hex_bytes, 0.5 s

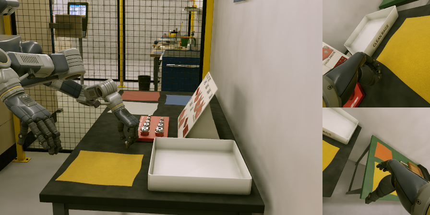R -315 341 827, 0 100 0, 94 0 -34, 96, tips 15 -12 123, 21 106 124, 4 106 125, -13 107 122, -28 104 102. L -126 513 1289, 0 100 0, -87 0 49, 7, tips 15 -34 124, 25 -57 126, 6 -55 125, -10 -40 58, -21 -40 53. Base. Camera 554, 1 27 96, 100 -2 0

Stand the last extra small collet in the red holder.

7FC80280280080080000080080080080080080080080080080080080080080080064E84A555800800800FFF800800800800800800800800800800800800800800800800800800
